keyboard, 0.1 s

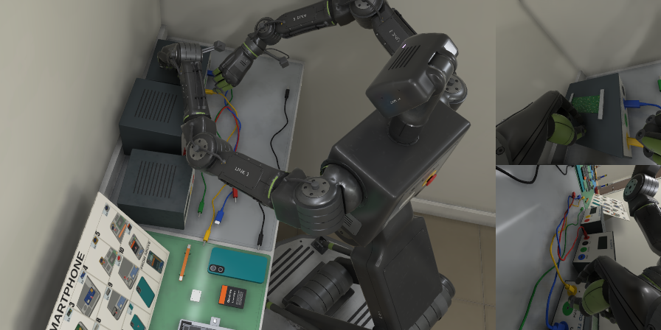R 19 1276 1102, -58 80 17, -31 -3 -95, 13, tips 15 27 125, 15 66 126, 6 43 72, -10 41 64, -22 39 59. L -102 1248 1119, -1 100 6, 45 6 -89, 0, tips 15 -37 124, 16 -56 125, 7 -44 74, -10 -40 66, -21 -39 60. Base. Camera 1345, 7 84 54, 100 -8 0

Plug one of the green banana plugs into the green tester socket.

R> d3 r5 w5 e4 ring 0 0 1
